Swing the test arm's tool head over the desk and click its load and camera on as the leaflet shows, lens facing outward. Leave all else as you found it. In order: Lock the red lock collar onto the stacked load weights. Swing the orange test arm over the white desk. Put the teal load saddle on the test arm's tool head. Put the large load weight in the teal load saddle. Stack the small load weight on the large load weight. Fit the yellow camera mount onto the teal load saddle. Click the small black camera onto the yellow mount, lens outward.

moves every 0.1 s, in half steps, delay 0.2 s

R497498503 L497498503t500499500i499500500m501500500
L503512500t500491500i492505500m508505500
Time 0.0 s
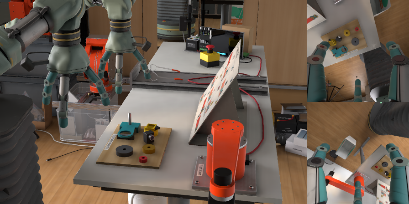C522 R454599494500600500506500600142t500418647i571541647m429541647e408568449 L477610573500600500493500400142t500582647i571459647m429459647e439557632

L512532495t500488500i490506500m510506500
L525562489t500489500i490506500m510506500
L534588484t500492500i491505500m509505500
L541606480t500494500i490506500m510506500
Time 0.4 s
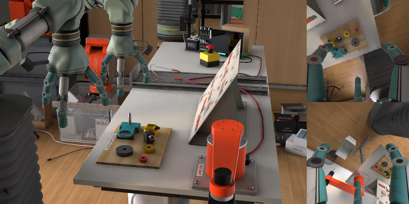C522 R454599494500600500506500600142t500418647i571541647m429541647e408568449 L479614572500600500493500400128t500572647i562464647m438464647e440559632

L544616478t500495500i490506500m510506500
L543616479t500495500i490505500m510505500
R497496503 L534612481t500493500i490506500m510506500
L524594488t500492500i490506500m510506500
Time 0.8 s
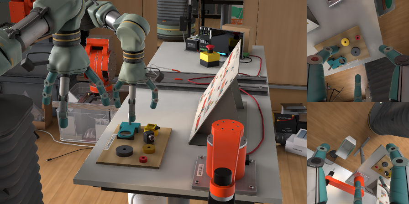C522 R454599494500600500506500600142t500418647i571541647m429541647e408568449 L487634568499600500493500400106t500564647i551471647m449471647e446570627

L512574495t500492500i490506500m510506500
L503544500t500492500i490506500m510506500
L497520503t500491500i490506500m510506500
Lt500491500i489506500m511506500
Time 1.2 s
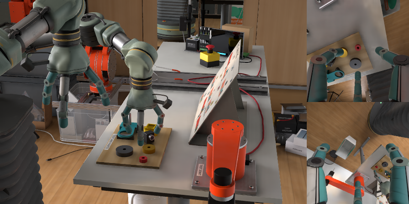C522 R454599494500600500506500600142t500418647i571541647m429541647e408568449 L492652565499600500494500400082t500555647i540477647m460477647e450583622

Lt500489500i489506500m511506500
Lt500488500i495503500m505503500
Lt500488500i495503500m505503500
Lt500487500
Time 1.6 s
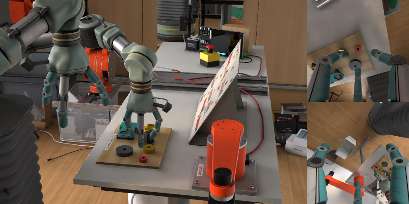C522 R454599494500600500506500600142t500418647i571541647m429541647e408568449 L491653565500600500493500400056t500543647i528484647m472484647e450585622

Lt500496499i493504498m507504498
L497494505t500497500i498501500m502501500
Lt500493498i492505497m508505497
Lt500484494i484509492m516509492
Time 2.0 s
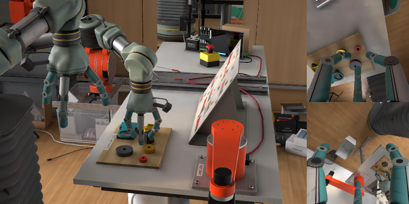C522 R454599494500600500506500600142t500418647i571541647m429541647e408568449 L492653565500600500493500400040t500531647i523487646m477487646e450585622

Lt500498499i499500499m501500499
Lt500503502i507496503m493496503
hold
L496500501
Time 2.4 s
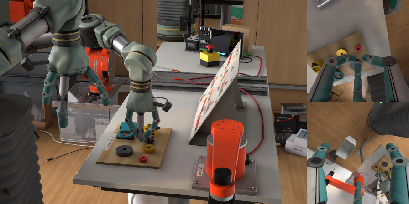C522 R454599494500600500506500600142t500418647i571541647m429541647e408568449 L491653566500600500493500400022t500523644i514491643m486491643e450584623

L497516500
L500534497
L500546497
L500550497
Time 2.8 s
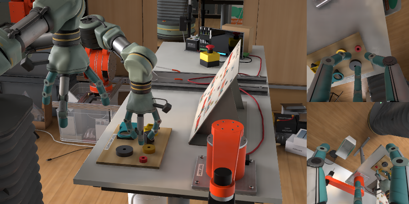C522 R454599494500600500506500600142t500418647i571541647m429541647e408568449 L491655565500600500493500400038t500527647i523487647m477486647e450585623

L497550500
L498548501
L497544503
L497538503
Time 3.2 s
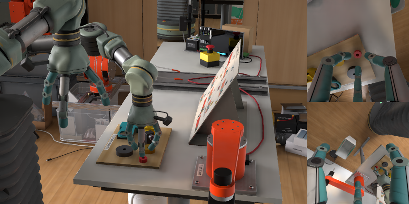C522 R454599494500600500506500600142t500418647i571541647m429541647e408568449 L492665565500600500494500400039t500527647i523486647m477486647e451591621

L497522503
hold
hold
L496498501t500495500i496502500m504502500
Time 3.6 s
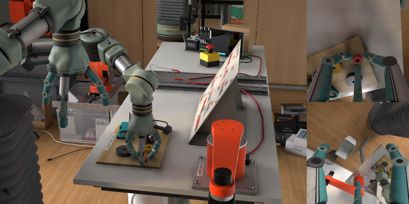C522 R454599494500600500506500600142t500418647i571541647m429541647e408568449 L492671565500600500494500400039t500527647i523486647m477486647e452596621

Li495503500m505503500
Lt500494500
Lt500494500i495503500m505503500
Lt500495500i495503500m505503500
Lt500494500i495503500m505503500
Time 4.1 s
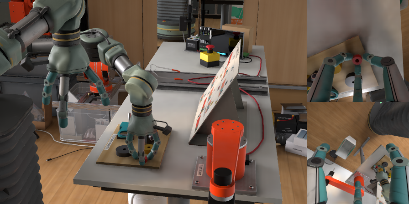C522 R454599494500600500506500600142t500418647i571541647m429541647e408568449 L492671565500600500493500400029t500523647i520489647m480489647e452596621

Lt500498499i498501499m502501499
Lt500495497i494504496m506504496
Lt500492496i489506494m510506494
Lm511506494
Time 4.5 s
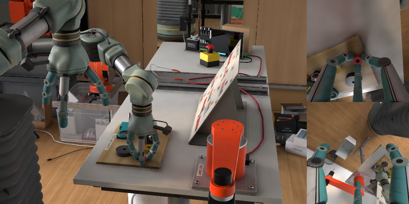C522 R454599494500600500506500600142t500418647i571541647m429541647e408568449 L492671565500600500493500400023t500519648i517490648m483490648e452596621

L498494501m510505495
L498478501
L498460501
L497452503
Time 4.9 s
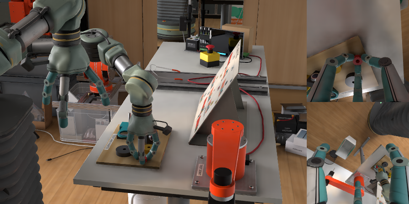C522 R454599494500600500506500600142t500418647i571541647m429541647e408568449 L492671565500600500494500400021t500518646i516490647m484491646e452596621

L497456503
L497470503
hold
hold
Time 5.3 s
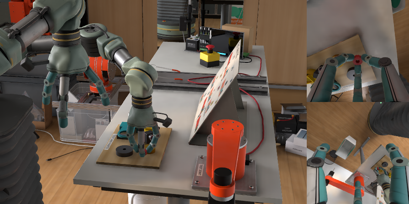C522 R454599494500600500506500600142t500418647i571541647m429541647e408568449 L492664565500600500493500400021t500518646i516490647m484491646e451591622

hold
hold
R497488503e505492503 L497490503e502500496
R497474503e505480503 L497476503e502486496
R497458503e504462505 L497458503e500468494
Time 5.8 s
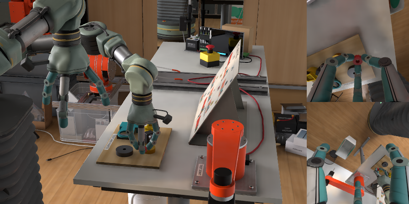C522 R454599494500600500506500600142t500418647i571541647m429541647e408568449 L492662565500600500493500400021t500518646i516490647m484491646e451590622

R497446503e502452506 L497446503e500456494
R497440503e502446506 L497440503e500452494
R497442503e504448505 L498442501e500452494
R497446503e504450505 L498446501e500454494
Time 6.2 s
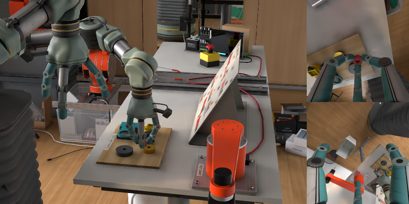C522 R454592494500600500506500600142t500418647i571541647m429541647e407562449 L492656565500600500493500400021t500518646i516490647m484491646e451585622

R498454504e505456503 L498454501e500460494
R498454504e505456503 L497454503e500460494
R497452503e505456503 L497452503e500458494
R497450503e504456502 L497452503e500458494
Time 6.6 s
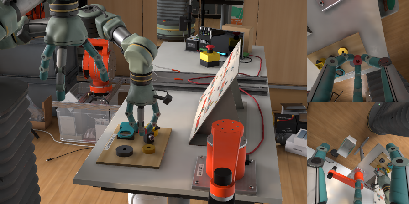C522 R454582494500600500506500600142t500418647i571541647m429541647e407552450 L492646565500600500493500400021t500518646i516490647m484491646e451575622

R497454503e504458502 L497456503e500460494
R497464503e506464500 L497464503e502466493
R498480501e507480499 L497478503
hold
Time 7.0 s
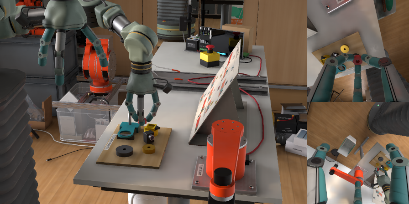C522 R454574494500600500506500600142t500418647i571541647m429541647e407543450 L492637565500600500493500400021t500518646i516490647m484491646e451566622

R498498501
Li491507496m509505496
hold
hold
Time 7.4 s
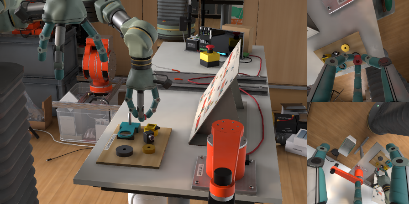C522 R454572494500600500506500600142t500418647i571541647m429541647e408541449 L492635565500600500493500400021t500518646i516490647m484491646e451563622

hold
B501500505
B502500514
B503500526
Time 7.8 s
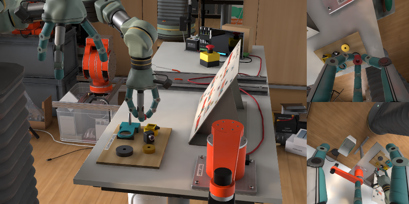C522 R454571494500600500506500600142t500418647i571541647m429541647e408541449 L492635565500600500493500400021t500518647i517491647m484491646e451563622

B504500538
L498498504t500492496i490506495 B505500548
B507500557
B508500565
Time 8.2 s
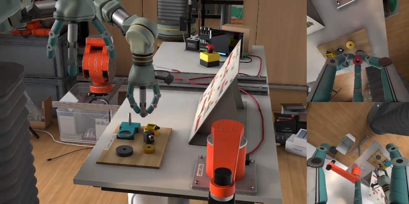C522 R460571502500600500499500600142t500418647i571541647m429541647e418541454 L493635575500600500501500400021t500518647i517491647m484491646e448563629

B508500572
B509500576
B509500577
B509500577
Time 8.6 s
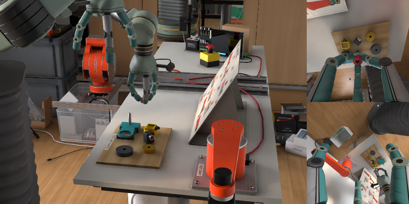C522 R474572524500600500480500598142t500418647i571541647m429541647e441541469 L492635603500600500520500402021t500518646i516491647m484491646e438563647

B509500576
B509500573
B508501567
B507501559
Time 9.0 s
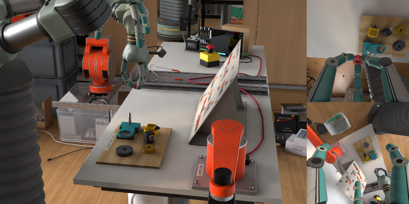C522 R485571555500600500458500591142t500418647i571541647m429541647e466541494 L485635635500600500542500409021t500518646i516491647m484491646e422563666

B505500550
B504500541
B503500530
B502500517
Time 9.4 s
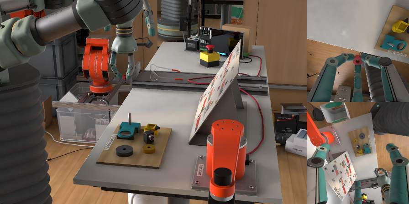C522 R488571581500600500442500582142t500418647i571541647m429541647e480541516 L473635659500600500558500418021t500518646i516491647m484491646e406563678

hold
hold
hold
hold
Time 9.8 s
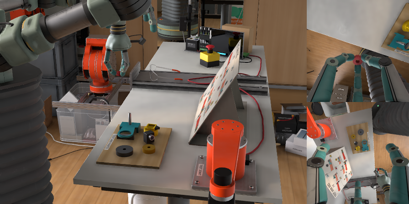C522 R488571589500600500437500578142t500418647i571541647m429541647e484541524 L468635667500600500562500422021t500518646i516491647m484491646e400563681

hold
R506504482500494500500t500502500i499499500m501499500
R515514459500490500500t500510500i492495500m508495500
R528524428500482500500t500512500i490494500m510494500
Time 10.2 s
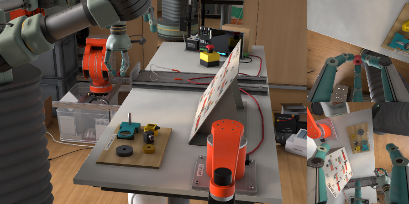C522 R488571588500600500437500578142t500418647i571541647m429541647e484541524 L469635666500600500562500422021t500518646i516491647m484491646e400563681

R536530406500476500500t500511500i491495500m509495500
R545536390500472500500t500507499i491495499m509495499
R547540383500470500500t500506500i491495500m509495500
R549542382499470498500t500505500i491495500m509495500 Lt500493497i489506494m509506496
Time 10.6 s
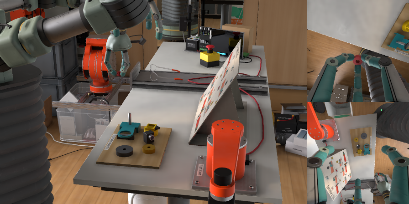C522 R493576577499600500430500571124t500430647i561535647m439535647e483544513 L469635666500600500562500422021t500518646i516491647m484491646e400563681

R547540383499468498500t500506500i490494500m510494500
R549540385499468498500t500507500i490494500m510494500
R550540383499468498500t500508500i490494500m510494500
R550542380499470498500t500508500i490494500m510494500
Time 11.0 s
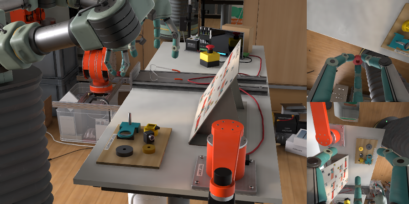C522 R503584555499600500417499556104t500437647i551529647m449529647e478551494 L469635666500600500562500422021t500518646i516491646m483491647e400563681

R549542382499470498500t500508500i490495500m510495500 Li491506495
R549542382499468498500t500508500i496498500m504498500
R549540382499468498500t500508500i496498500m504498500
R549540382499468498500t500507500i499499500m501499500
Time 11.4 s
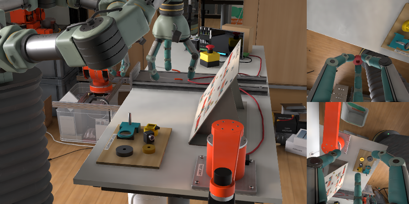C522 R513592532500600500408500538079t500447647i539522647m461522647e471559481 L469635666500600500562500422021t500518646i515490646m483491647e400563681

R549540382499468498500t500507499i487493497m513493497
R549540382499468498500t500503500i499499500m501499500
R550540380499468498500t500506499i493496498m507496498
R549540382499468498500t500503500i505503501m495503501
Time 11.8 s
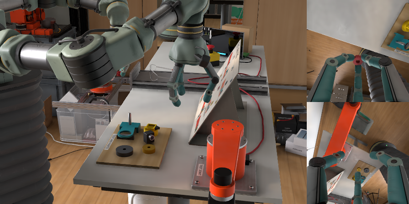C522 R523601510500600500402500518066t500456647i534520647m466520647e467566474 L469635666500600500562500422021t500518646i515490646m483491647e400563681

R549540382499470498500 Li492507495m511504495
R545538390499472498500
R540536405497474497500
R526540435497482497500
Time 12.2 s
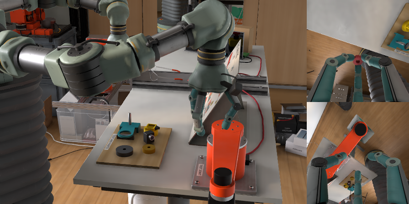C522 R533610487499600501400499498061t500460646i533519646m467519646e466569473 L469635666500600500562500422021t500518646i516491646m483491647e400563681

R513538466497490497500 Li490506495m509505496
R504526489
hold
hold
